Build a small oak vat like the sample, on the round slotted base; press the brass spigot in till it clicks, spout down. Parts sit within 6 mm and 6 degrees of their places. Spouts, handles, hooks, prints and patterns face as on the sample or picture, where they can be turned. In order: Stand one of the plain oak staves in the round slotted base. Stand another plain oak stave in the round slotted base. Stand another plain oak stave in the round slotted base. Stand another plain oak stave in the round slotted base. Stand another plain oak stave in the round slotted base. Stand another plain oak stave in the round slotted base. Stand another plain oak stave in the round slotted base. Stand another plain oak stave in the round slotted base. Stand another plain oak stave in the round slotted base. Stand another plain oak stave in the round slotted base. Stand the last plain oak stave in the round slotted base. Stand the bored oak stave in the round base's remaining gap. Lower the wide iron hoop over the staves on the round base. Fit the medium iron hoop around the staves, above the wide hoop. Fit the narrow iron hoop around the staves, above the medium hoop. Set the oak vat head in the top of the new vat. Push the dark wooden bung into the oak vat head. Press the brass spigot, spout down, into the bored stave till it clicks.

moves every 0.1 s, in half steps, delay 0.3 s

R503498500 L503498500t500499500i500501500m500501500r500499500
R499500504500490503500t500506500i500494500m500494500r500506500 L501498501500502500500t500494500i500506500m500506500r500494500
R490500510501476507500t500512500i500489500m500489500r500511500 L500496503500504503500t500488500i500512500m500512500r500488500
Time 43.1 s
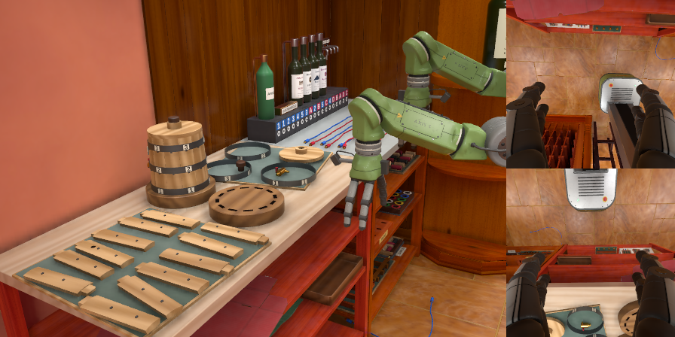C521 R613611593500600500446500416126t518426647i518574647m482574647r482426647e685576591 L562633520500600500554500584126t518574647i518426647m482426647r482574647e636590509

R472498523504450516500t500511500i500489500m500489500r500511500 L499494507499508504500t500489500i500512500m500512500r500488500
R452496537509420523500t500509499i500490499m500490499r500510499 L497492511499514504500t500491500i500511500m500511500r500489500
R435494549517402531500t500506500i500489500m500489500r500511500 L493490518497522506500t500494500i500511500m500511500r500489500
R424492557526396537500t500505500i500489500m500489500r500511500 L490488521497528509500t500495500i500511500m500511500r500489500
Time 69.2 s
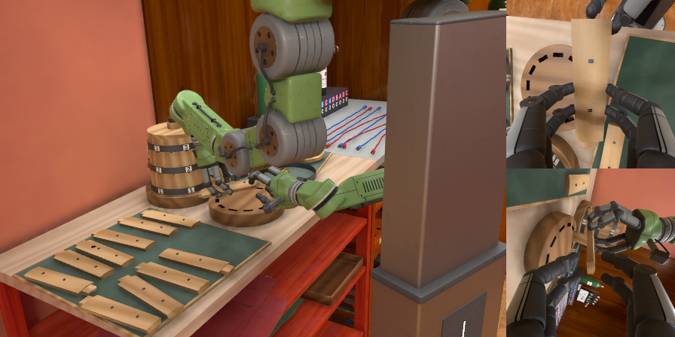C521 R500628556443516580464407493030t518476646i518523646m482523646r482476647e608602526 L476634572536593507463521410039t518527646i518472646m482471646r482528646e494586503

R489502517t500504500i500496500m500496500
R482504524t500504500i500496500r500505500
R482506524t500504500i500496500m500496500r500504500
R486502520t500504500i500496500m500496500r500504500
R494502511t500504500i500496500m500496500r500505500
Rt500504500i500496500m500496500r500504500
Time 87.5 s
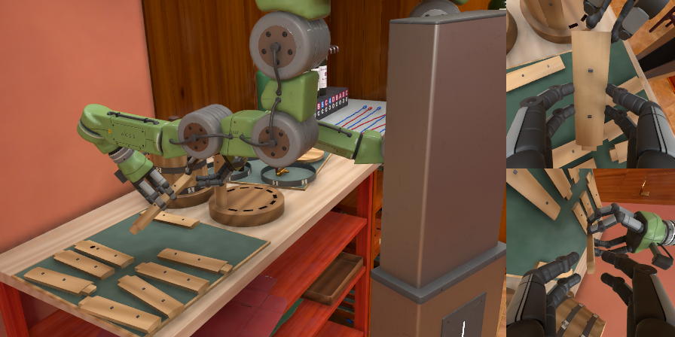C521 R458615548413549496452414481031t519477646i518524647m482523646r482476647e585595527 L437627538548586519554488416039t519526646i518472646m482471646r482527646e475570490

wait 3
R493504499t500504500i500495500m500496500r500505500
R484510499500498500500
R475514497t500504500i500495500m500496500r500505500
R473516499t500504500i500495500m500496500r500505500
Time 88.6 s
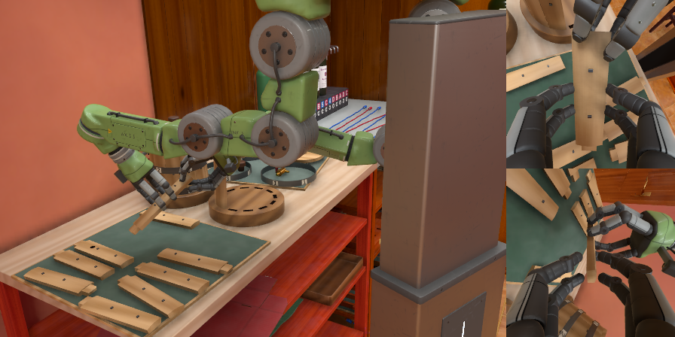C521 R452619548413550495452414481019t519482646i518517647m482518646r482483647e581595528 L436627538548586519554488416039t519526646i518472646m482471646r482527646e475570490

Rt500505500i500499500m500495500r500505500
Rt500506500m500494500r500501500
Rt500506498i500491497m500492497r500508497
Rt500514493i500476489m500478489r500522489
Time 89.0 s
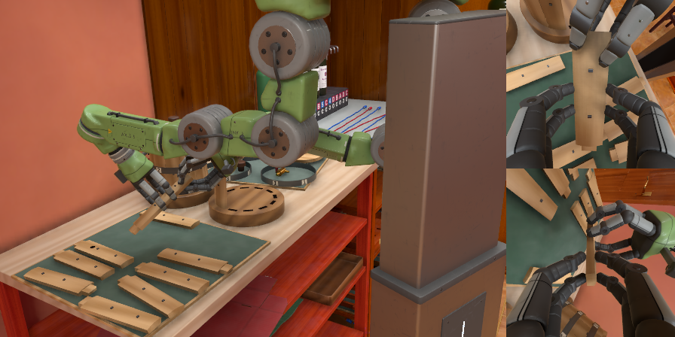C521 R451619548413550495452414481010t519487647i518513647m482514647r482487647e579595528 L437627538548586519554488416039t519526646i518472646m482471646r482527646e475570490

Rt500523486i500464479m500466479r500534479
Rt500525485i500463477m500464477r500536477
Lt500481494i500528490m500529490r500473490
R503496500 L504496499t500494499i500510498m500510498r500490498
R504494501 L501494499t500501500i500499500m500499500r500501500
R511494506506498497500 L496484496t500501500i500499500r500501500
R521490513516496493500 L490478493501500501500t500501500i500499500m500499500r500501500
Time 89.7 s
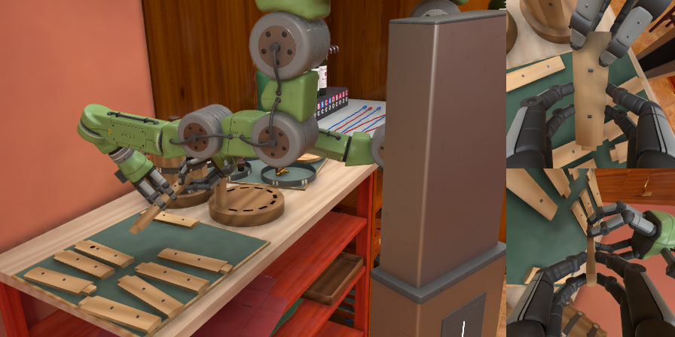C521 R451619548413550495452414481006t519490646i518512647m482512646r482490646e579595529 L437627538548586519553488416039t519527646i518472646m482471646r482527646e475570490

R538484527531490483500 L494484492501506504500t500501500i500499500m500499500r500501500
R551472536542484474500 L507502490503514508500t500504500i500497500m500497500r500504500
R564466546552476467500 L531536486506532517500t500505500e537528491
R572462552556470463500 L549562478507548527500r500504500e564552484
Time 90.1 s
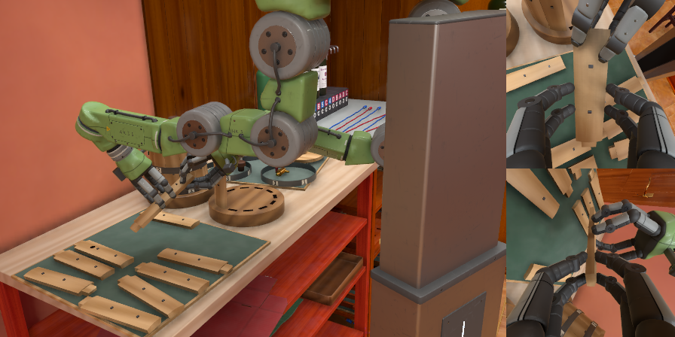C521 R453618549415552496450417476006t519490646i518512646m482512646r482490646e580595529 L435624538548586519553489416044t519529646i518469646m482469646r482529646e474569489

R577460556556466460500 L551566466506564534500e576566477
R575460555553464457500 L544556453504574538500
R571462553548464457500 L536542446502578538500
R563466548541466459500 L538536445500576537500
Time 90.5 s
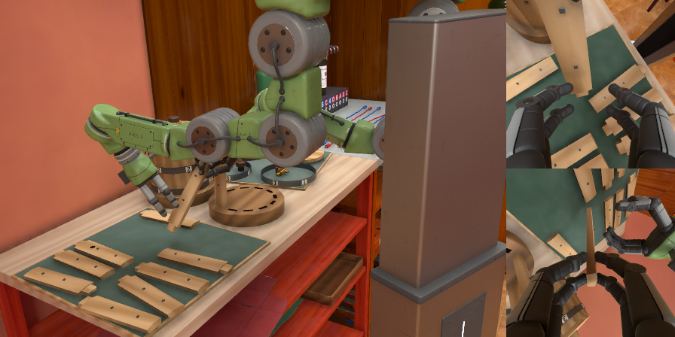C521 R464613558427568505442442443006t519490646i518512646m482512646r482490646e580591529 L439631535541590513536497407051t519533646i518467646m482467646r482533646e481574488

R548476542531472466500 L549532450503568534500
R531484537521480476500 L562528457504558530500
R514496534510490487500 L555520467506542523500i500499500
R503502531 L541512479506526514500
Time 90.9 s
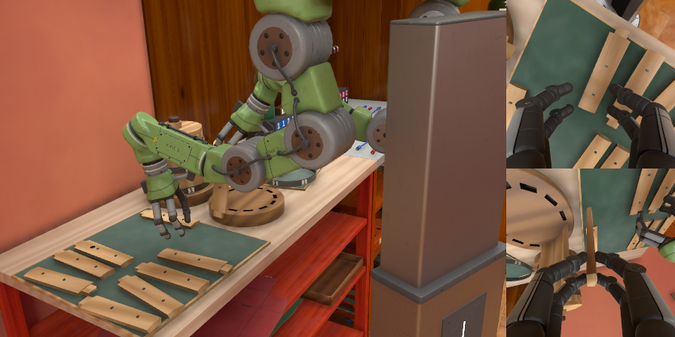C521 R479606569447583514449482416006t519490646i518512646m482512646r482490646e577586532 L447641524518598499484502401051t519534646i518467646m482466646r482534646e498588480

R499504524501500499500 L521510490504512507500
R497502517 L507514499
R499500507
R501500501
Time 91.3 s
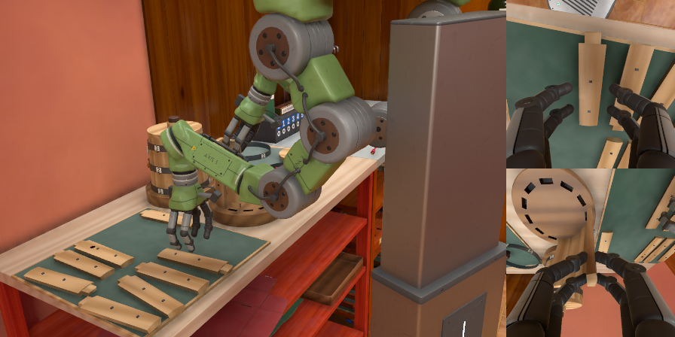C521 R483605576454587518456495410006t519490646i518512646m482512646r482490646e574584535 L457646517501600500453500411052t519534646i518466646m482466646r482534646e514596468

hold
L503498497
hold
hold
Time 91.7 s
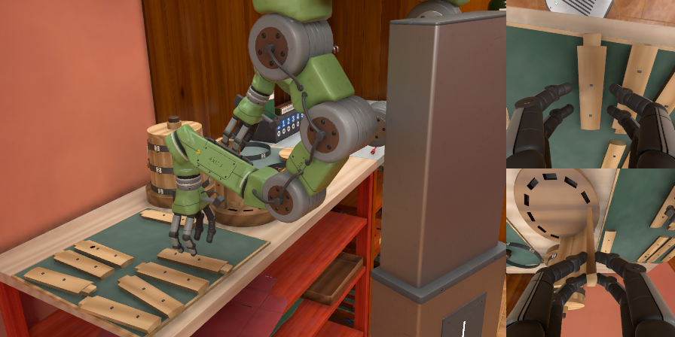C521 R482606579455587518456496410006t519490646i518512646m482512646r482490646e573583535 L457648517500600500452500412052t519534646i518466646m482466646r482534646e516597467

R501498499
R500498497
hold
R501498499
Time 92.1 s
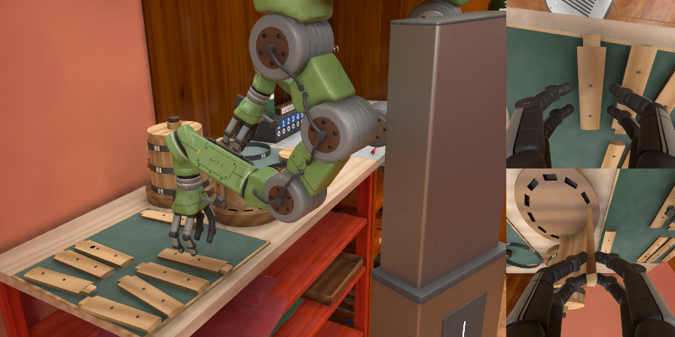C521 R483606579455587518456496410006t519490646i518512646m482512646r482490646e573584535 L458648517500600500452500412052t519534646i518466646m482466646r482534646e516597467

hold
hold
R494504503497498500500 L494514503
R487508510496496501500i500464477r500534479 L487530507
R489516509 L483540509
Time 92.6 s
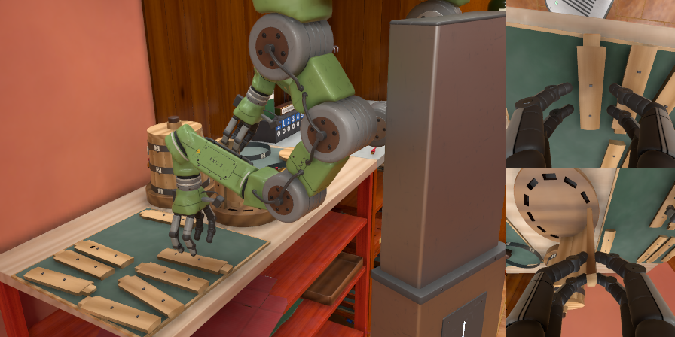C521 R482606578455587518456496410006t519490646i518512646m482512646r482490646e573583535 L458648517500600500452500412052t519534646i518466646m482466646r482534646e516597467

R497520503 L486542506500498500500
R503524497 L493538501
R504522499500500500500 L500528500
R504526499 L503514500
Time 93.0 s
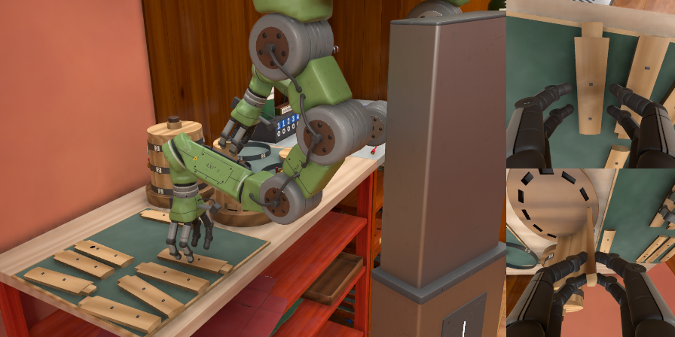C521 R480608580454588515458494410006t519490646i518512646m482512646r482490646e571583537 L455654518500600500452500412052t519534646i518466646m482466646r482534646e514599469

R503530500
hold
L500500500
hold
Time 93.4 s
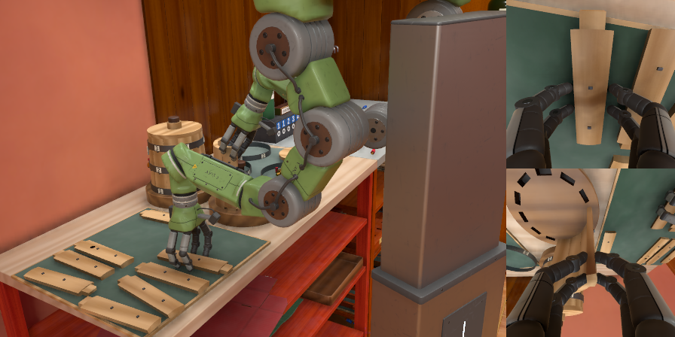C521 R480612580454587516458494410006t519490646i518512646m482512646r482490646e572585536 L454659518500600500453500412052t519534646i518466646m482466646r482534646e513600469

hold
Rt500512494i500480491m500481491r500519491 Lt500496500i500505500m500505500r500496500
Rt500501500i500499500m500499500r500501500
R501506499t500499500i500501500m500501500r500499500 Lt500496500r500495500
R501504499t500499500i500501500m500501500r500499500 L500498500t500496500i500505500m500504500r500496500
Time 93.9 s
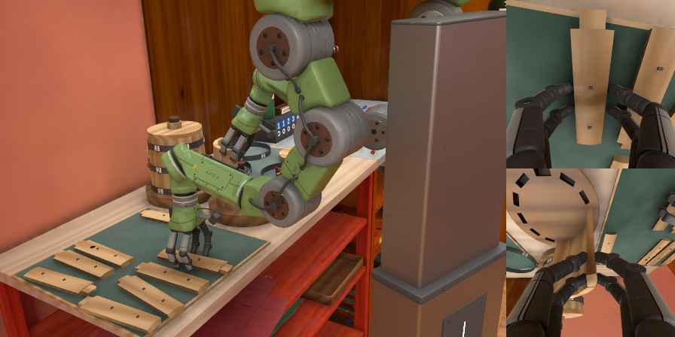C521 R480613580454587516458494410006t519490646i518512646m482512646r482490646e573586536 L454659519500600500453500412052t519534646i518466646m482466646r482534646e513600469

R501502499500500500500t500498500i500501500m500501500r500499500 Lt500501500i500499500m500505500r500496500
R503498500t500498500i500502500m500502500r500498500 Lt500499500i500501500m500501500r500499500
R503488500t500491500i500508500m500508500r500491500 Lt500489497i500516496m500515496r500485496
R503474500t500490500i500512500m500510500r500489500 L504496499t500478493i500530490m500528490r500472490
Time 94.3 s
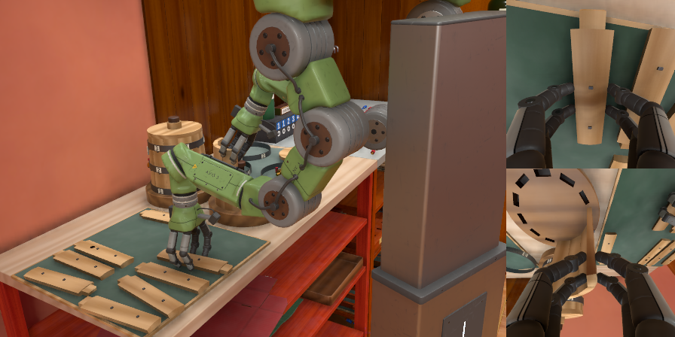C521 R480613580454588515458494410010t519488647i518514647m482514647r482487647e572586536 L454659519500600500453500412045t519530647i518470647m482470646r482530646e513600469

R501458499i500508500m500507500r500491500 L504484499t500473490i500538484m500537484r500463484
R500450497497500500500i500503500r500496500 L503470500r500464485
R492450500487500501500 L499454504503506500500i500536485r500465486
R483454503476500502500 L497440511508514497500e489490509
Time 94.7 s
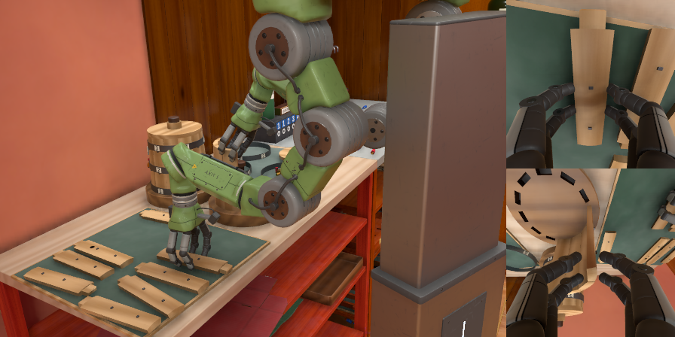C521 R480610580454587515458494410028t519479647i518523647m482522647r482479647e572585536 L454659519500600500453500412041t519528646i518472646m482472646r482528646e513600469

R470454504465498502500 L492430528518532493500e479492516
R459450505456498502500 L486426545531550488500
R443456498453496505500 L481416560544566490500
R433468485453494507500 L478408565552574493500
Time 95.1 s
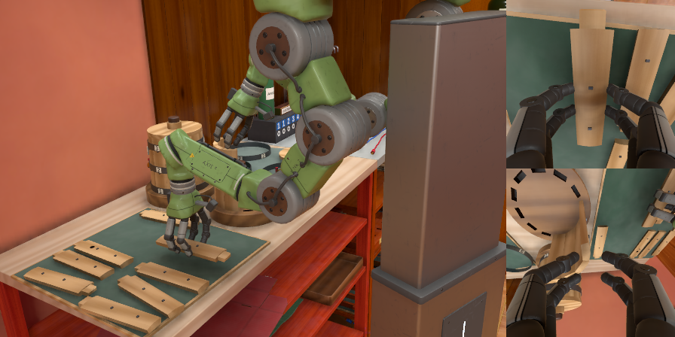C521 R477600580453588506458483411031t519477647i518524647m482523647r482477647e568579540 L454649520502600504447504415040t519528646i518472646m482472646r482527645e513599470

R428482474453492507500 L478402568559578500500
R428492468455490506500 L481402568562576505500
R436498471458490503500 L483406565562568511500
R448502473463490500500 L483412562561558512500
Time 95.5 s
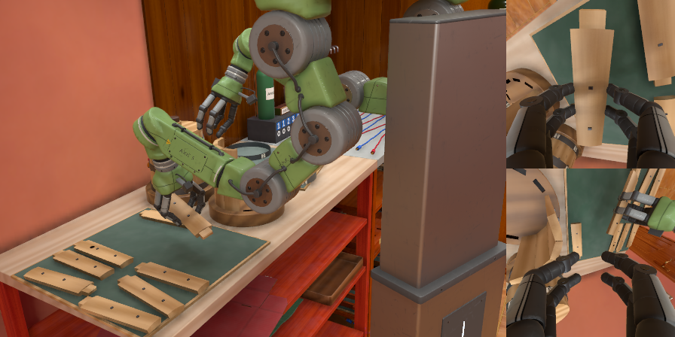C521 R465593578451584475461454420031t519477647i518524647m482524647r482477647e557566550 L450631534516594531416529455040t519528646i518472646m482472646r482527645e505595474

R465502482473494499500 L488434547548542511500
R480498489482496499500 L493456530533526510500
R494496494 L501478513517512506500
hold
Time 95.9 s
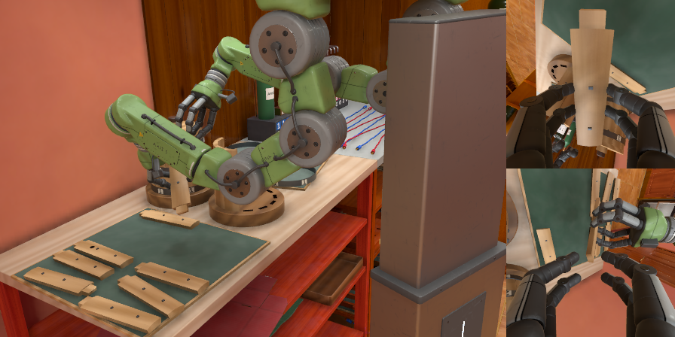C521 R452592571454573449467433434031t519477647i518524647m482524647r482477647e545558559 L446613548530576557405530511040t519528646i518472646m482472646r482527645e493591479

hold
L504498499
R503500497t500503500i500496500m500496500r500503500
R496506493501498501500t500505500i500494500m500494500r500505500
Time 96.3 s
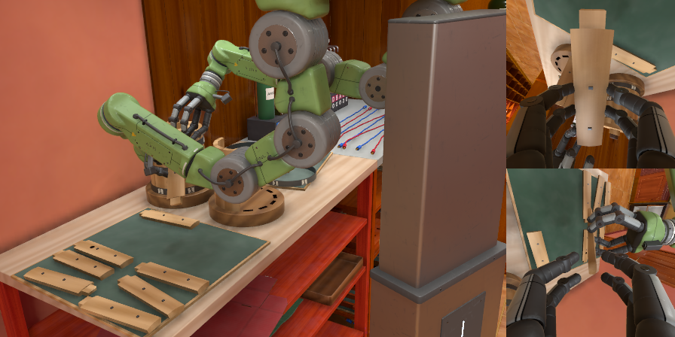C521 R450592570455570445467429437031t519477647i518524647m482524647r482477647e542555561 L445609550533571563405525521040t519528646i518472646m482472646r482527645e490591480

R491512486t500505500r500505500
R489518480501498501500t500505500i500494500m500494500r500505500
R489520477501498501500t500505500i500494500m500494500r500505500
R493516484t500505500i500494500m500494500r500505500
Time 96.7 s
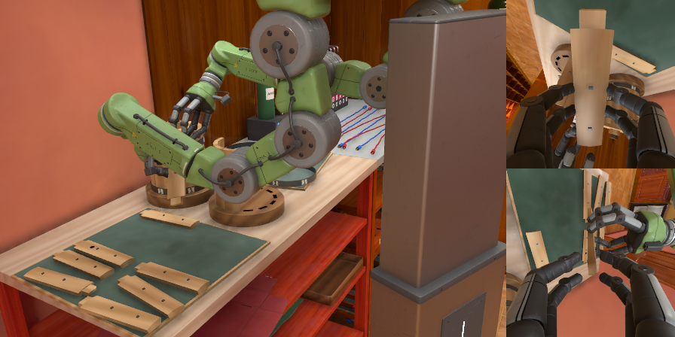C521 R449593570455570445468429437023t519480647i518520647m482520647r482480647e542555561 L445609550533571563405525521040t519528646i518472646m482472646r482527645e490591480

R497508492t500505500i500494500m500494500r500505500
R501502496t500505500i500494500m500494500r500505500
Rt500501500i500498499m500498499r500501500
Rt500510496i500485493m500485493r500514494
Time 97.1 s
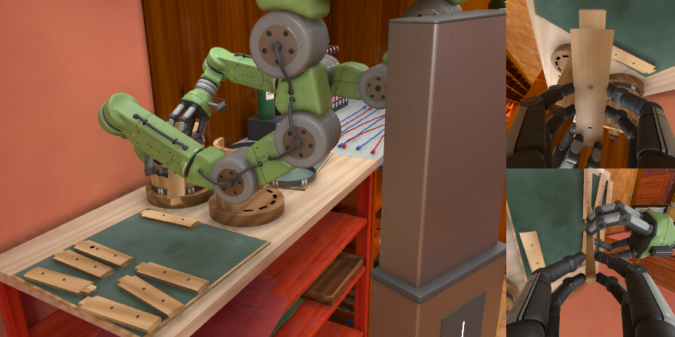C521 R446596566455570445469430436011t519486647i518513647m482513647r482485647e540557559 L445609550533571563405525521040t519528646i518472646m482472646r482527645e490591480

Rt500519490i500473484m500472484r500527485
Rt500526485i500464477m500464477r500536477
Rm500465478r500534479
R504500499t500524486
Ri500466479
Lt500481494i500528490m500527490r500473491
R504498499 Lt500493499i500510498m500510498r500490498
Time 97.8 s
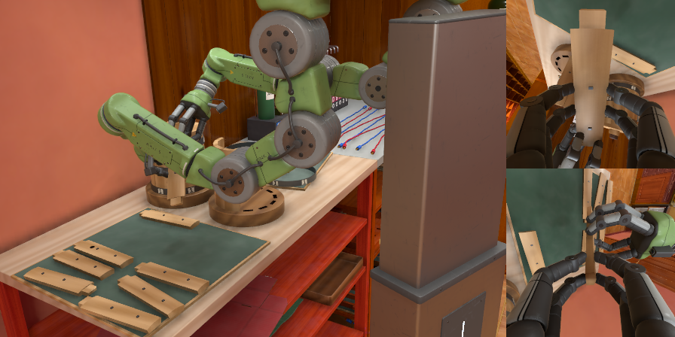C521 R446597566455570445469430436006t519489646i518511646m482511646r482488646e540557559 L445609550533571563405525521040t519528646i518472646m482473646r482527645e490591480

R506496497501500501500 L501494499t500501500i500499500m500500501r500501500
R516498498506498503500 L500488492t500501500i500499500m500499500
R530504501511496506500 L496482484t500501500i500499500m500499500r500501500
R558508507523492508500 L490486487493496499500t500502500i500499500m500500499r500502500
R584508509534488514500 L487498499484488496500t500503500i500497500m500498499r500504500
R602508511543482514500e579564460 L489528526467472490500t500503500m500497500e490492510
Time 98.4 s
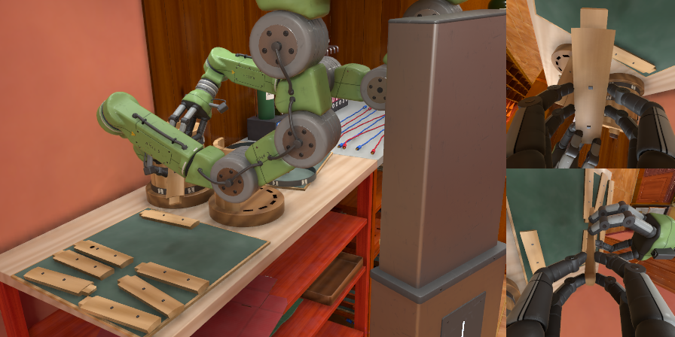C521 R447597566454571446470431434006t519489646i518511646m482510646r482488646e541558559 L445608550533571563406525521045t519530646i518469646m482468647r482529646e490591479

R610510511545480514500 L489558551452456489500t500502500r500503500
R610512513547478512500 L485578572441444489500m500498501r500502501
R610512513548478511500 L481588579438434492500t500501500
R608512513547478507500 L481592582441428498500
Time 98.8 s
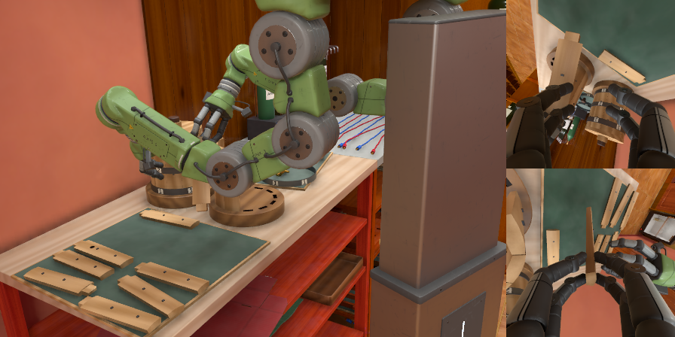C521 R464599568452578461483448417006t519489646i518511646m482510646r482488646e554568552 L442611552529578555405532504050t519533646i518467646m482467646r482532646e488588481

R603512512545478503500 L482592581442426505500
R584510512538480501500 L484586576448428510500
R557508514527486501500 L485578569455434514500
R521508518514492500500 L489562551469450514500
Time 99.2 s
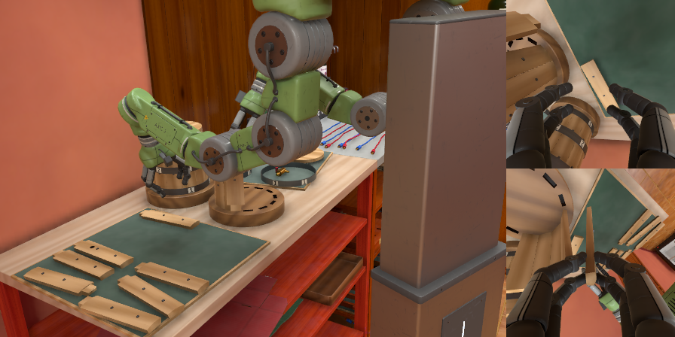C521 R486602572450585481499477403006t519489646i518511646m482510646r482488646e572579542 L437630567515595527418528449052t519534646i518466646m482466647r482534647e483586496

R497508523507496499500 L493542533482468513500
R486506520e486496511 L496528513492484509500e497498525
R489504511 L499518501
R494500503 L501508496
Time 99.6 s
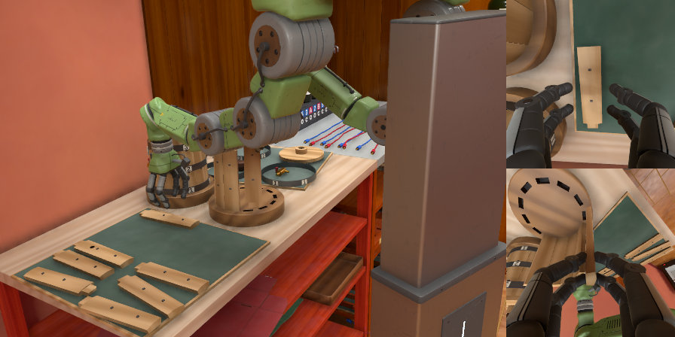C521 R495604575451587491507494400006t519489646i518511646m482510646r482488646e580584537 L434644579502600502445503416052t519534646i518466646m482466647r482534647e479578515

hold
hold
hold
R492504500499498499500 L500516500
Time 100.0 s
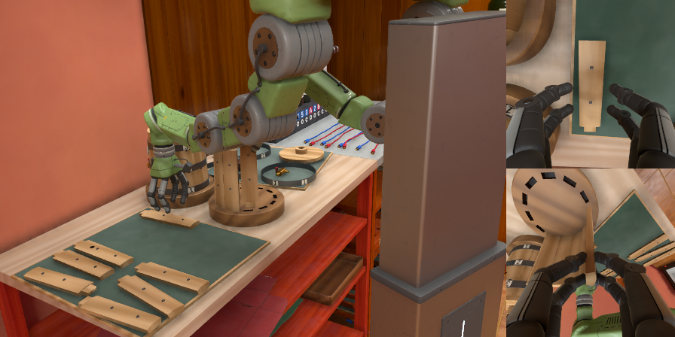C521 R493605578451587492508495400006t519489646i518511646m482510646r482488646e578583539 L433648580500600500449500414052t519534646i518466646m482466647r482534647e479578518

R483508500 L496532501
R486514500 L494542500
R496520499 L494540500
R503526497 L500536497500498500500
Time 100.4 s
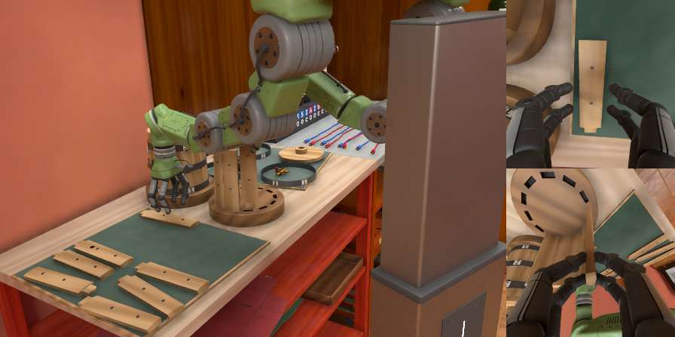C521 R492606578452587491509494401006t519489646i518511646m482510646r482488646e577583539 L433650580500600500449500414052t519534646i518466646m482466647r482534647e479578518

R504528496 L503524497
R503530497 L503512497
R503532497
hold
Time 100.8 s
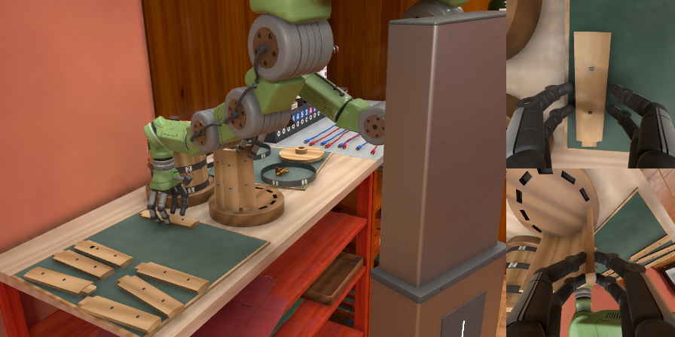C521 R490610578452587491509494401006t519489646i518511646m482510646r482488646e577584539 L431658580500600499450500414052t519534646i518466646m482466647r482534647e477578520

R503516500
hold
hold
R501514499t500518491i500473486m500473486r500526487 Lt500498500i500503500m500503500r500497500
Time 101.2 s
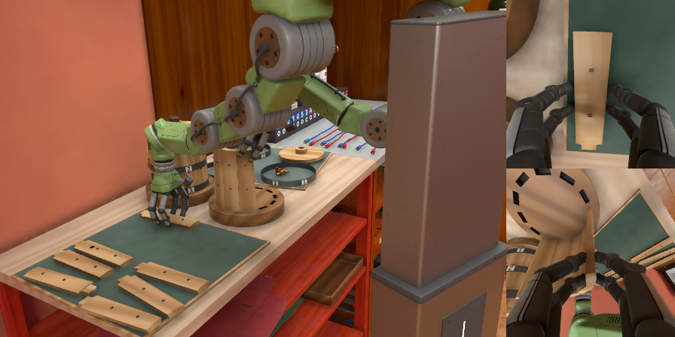C521 R490613578451587491509495401006t519489645i518511646m482510646r482488645e577586539 L432659580500600500450500414052t519534646i518466646m482466647r482534647e476577520

R501510499t500506497i500490496m500490496r500510496 Lt500496500i500505500m500505500r500495500
R503508497t500499500i500500501m500501500r500500501 Lt500496500r500495500
R503506497500500500500t500499500i500501500r500499500 L501498499t500496500i500505500m500505500r500495500
R501504499t500499500i500501500m500501500r500499500 Lt500496500i500501500m500505500r500495500
R503500500t500498500i500502500m500501500r500498500 Lt500501500i500499500m500505500r500499500
R508486500t500494500i500506500m500507500r500495500 Lt499500500i500502499m500502499r500498499
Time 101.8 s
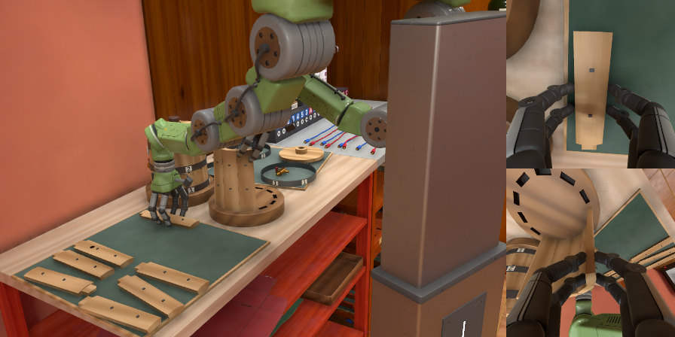C521 R490613578452587491509494401008t519488646i518512646m482512646r482487646e577586539 L432659580500600500450500414045t519531646i518470646m482467647r482531647e476577520

R517470500t500489500i500511500m500512500r500490500 L503496497t500490498i500517496m500516496r500484496
R528448503t500492501i500509500m500510500r500492500 L503486497t500479494i500530490m500530490r500470489
R534436503499502501500m500505500 L501470499t500473490i500538484m500538484r500461483
R516440496496512504500 L500454494503496497500m500537485
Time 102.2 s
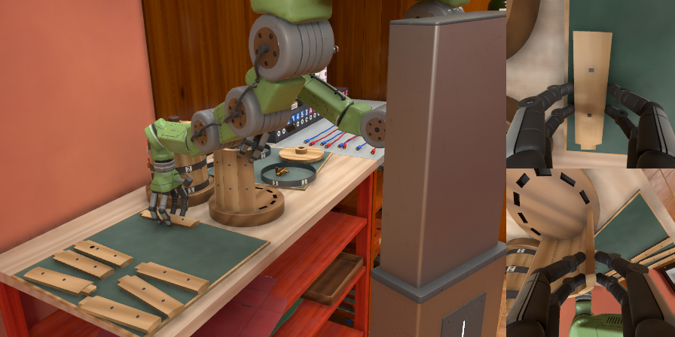C521 R491612578452587491509494401014t519485646i518515647m482515647r482484646e578586539 L432659581500600500450500414046t519530646i518469647m482468647r482530647e477578520

R484456485490526507500 L500446486504490493500
R442474471483544514500e487506493 L496442470511472483500r500463484
R411486460476558519500e479516490 L488444452517454472500e480502452
R392498453469562523500 L483444435518440459500e469504441
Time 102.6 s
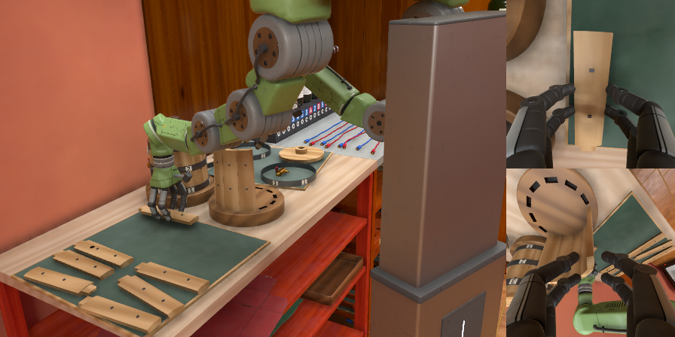C521 R495601579450586492505493400031t519477647i518524647m482524647r482477646e579581539 L432654580501600500451501413039t518527646i518472646m482471646r482527646e477578519

R387506450463560526500 L481440425515432450500
R389518450459558530500 L481434422511428443500
R395528450458556531500 L485434424507430439500
R402538451456554533500 L487436428504436436500
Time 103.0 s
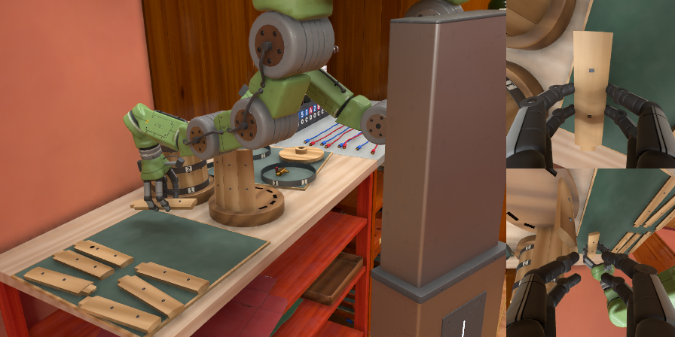C521 R479598572439579498471476407031t519477647i518524647m482524647r482476646e576583536 L430643572516598513478516404039t518527646i518472646m482471646r482527646e474579509

R412538452458550531500 L487440434500444438500
R433530462468538524500 L491454449497460452500
R457518475480524517500 L496470468497476469500
R480508489490510510500 L501486484497488483500
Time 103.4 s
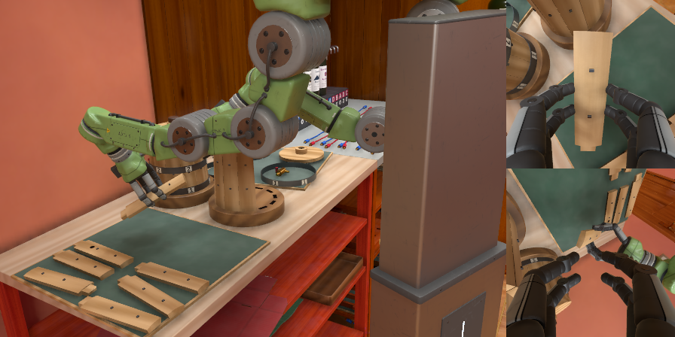C521 R456603562425566504447444436031t519477647i518524647m482524647r482476646e571587533 L427630558543584533533520408039t518527646i518472646m482471646r482527646e467573497

hold
hold
hold
hold
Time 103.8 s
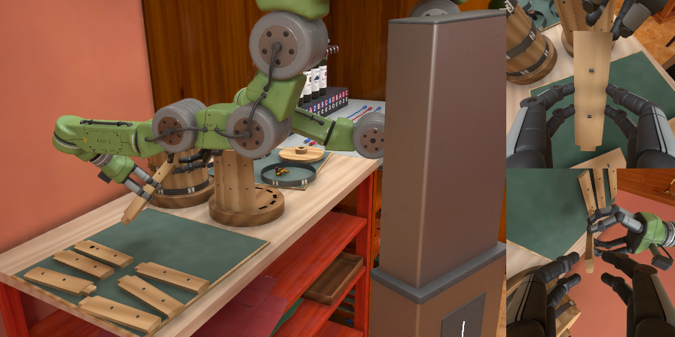C521 R445607556419558509445429457031t519477647i518524647m482524647r482476646e569589531 L426623550554572542555507417039t518527646i518472646m482471646r482527646e462567492

hold
R496506499500502503500t500506500i500495500m500495500r500504500
R486514500501502504500
R479520502t500506500i500495500m500495500r500504500
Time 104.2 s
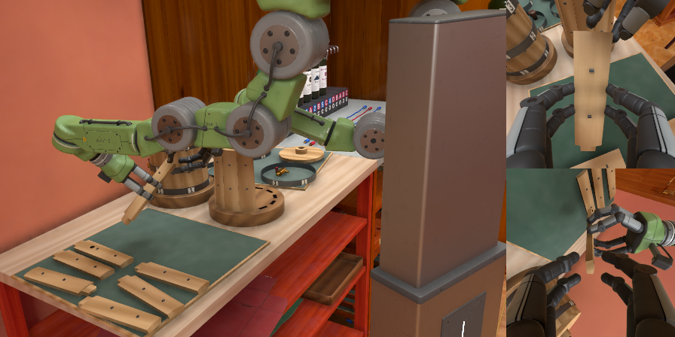C521 R445607557418557509445428457031t519477647i518524647m482524647r482476646e569589531 L426623550555572542555507417039t518527646i518472646m482471646r482527646e461566492

R477520503t500506500i500495500m500495500r500504500
R483514503t500506500i500495500m500495500r500504500
R492508500t500506500i500495500m500495500r500504500
R499500499t500506500i500495500m500495500r500504500
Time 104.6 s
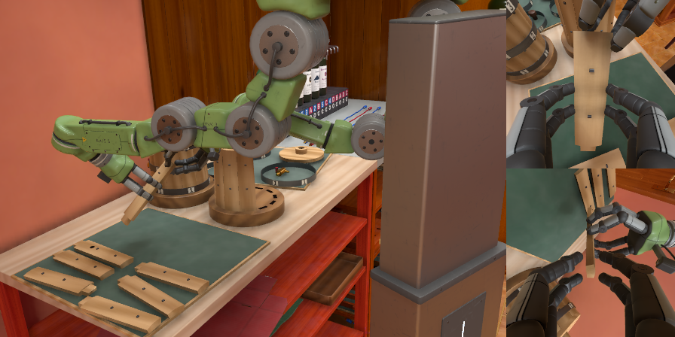C521 R442610557418556510446428457021t519483647i518520647m482519647r482480646e567590531 L426623550555572542555507417039t518527646i518472646m482471646r482527646e461566492

Rt500501500i500495500m500495500r500504500
Ri500499499m500500499r500504500 L504496499
Rt500500499i500500499m500500499r500504500
Rr500505500
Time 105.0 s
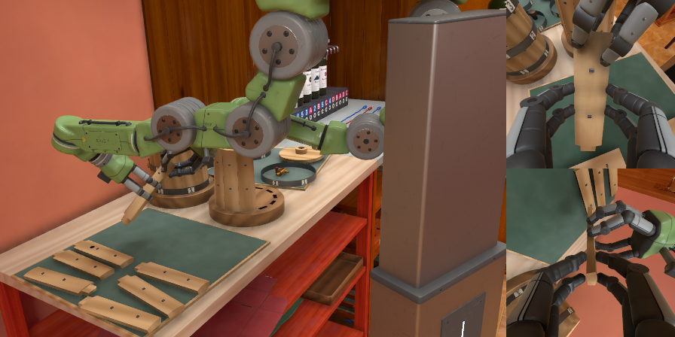C521 R439612557418556510446427457010t519489647i518515647m482514647r482484646e565590532 L426623550555572542555506417039t518527646i518472646m482471646r482527646e461566492

Rt500507497i500491497m500491497r500506497
Rt500516493i500476490m500477490r500519491
Rt500524487i500465480m500465480r500530482
Rt500526485i500464478m500464478r500533479 Lt500481494i500529490m500528491r500472490
Rm500466479 Lt500493498i500510498m500510498r500490498
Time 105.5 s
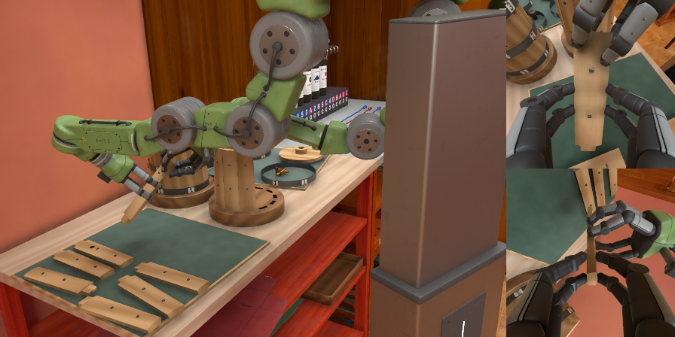C521 R439612557418556510446427457010t519489647i518514647m482514646r482489647e565590532 L426623550555572542555506417039t518527646i518472646m482471646r482527646e461566492

R506496500503498500500i500466479 L501494499t500501500i500499500m500499500r500501500
R517492503507494496500t500525486m500466479r500532480 L497488494t500501500i500499500r500501500e493500499
R535488507511484489500i500465479 L491482489t500501500i500499500m500499500r500501500e491502497
R567480512521470476500 L490482479501502504500t500501500i500498500m500498500r500501500
R591466514529454467500 L494486472501508510500t500503500i500496500m500497500r500504500
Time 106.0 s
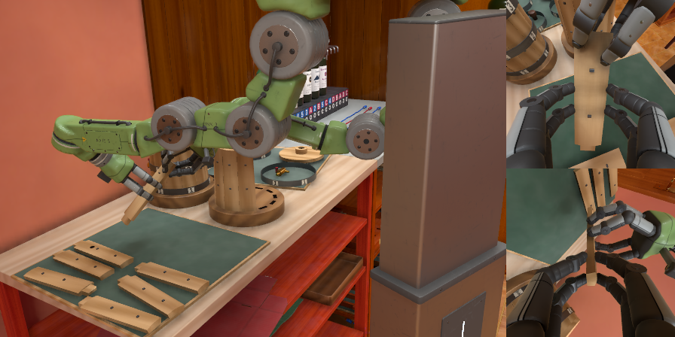C521 R439612557418556509446428456006t519490646i518512646m482512646r482489645e565590532 L426623550555572542555507417042t518529646i518471646m482470646r482528647e461566492

R609460512532444464500 L511504455503520523500t500504500
R619458508529438467500 L526522439503532537500i500497500r500504500
R626462506524434476500 L541540425503544548500
R629468509521430481500 L545546415502552552500
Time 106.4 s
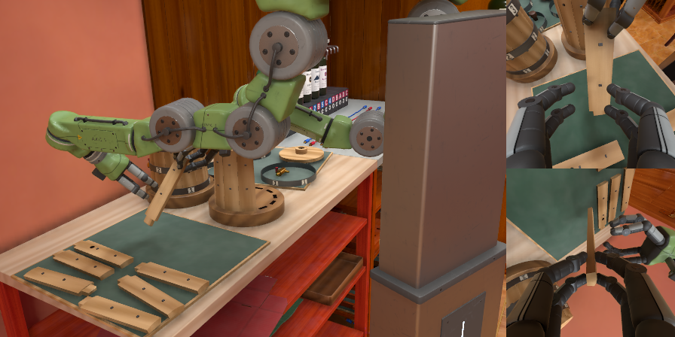C521 R451609559425566503447443437006t519490646i518512646m482512646r482489645e569588533 L423620547554574541553509416046t518531646i518469646m482468646r482530647e461566490

R625480522521426490500 L548550409497556551500
R618488540524424496500 L548552409493560550500e600562461
R608502562525422500500 L546554411488562547500
R595510577530420501500 L545554412485562544500
